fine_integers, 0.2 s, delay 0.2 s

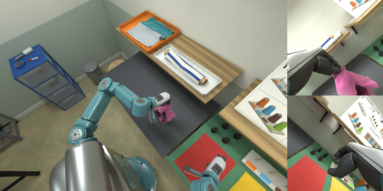R 526 -243 283, 26 0 -97, 97 0 26, 30, tips 15 25 124, 21 69 126, 4 69 125. L 544 123 368, 33 1 -94, -94 -4 -33, 0, tips 13 -41 125, 22 -49 125, 3 -49 126. Base. Camera 300 -132 1073, 21 47 -86, 79 -59 -13
52620,-24332,28287,20818,20841,2748,2960,1475,2453,12416,2103,6910,12558,410,6917,12538,54386,12312,36794,-20745,19992,-3394,0,1273,-4116,12505,2202,-4874,12520,345,-4938,12646,0,0,0

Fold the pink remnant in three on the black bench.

52612,-24323,28251,20818,20836,2740,2965,1487,2427,12419,2099,6876,12554,413,6924,12534,53462,13777,42322,-20243,20130,-3838,0,1996,-7933,10485,1759,-2473,11210,562,-3405,11758,-2,7,0
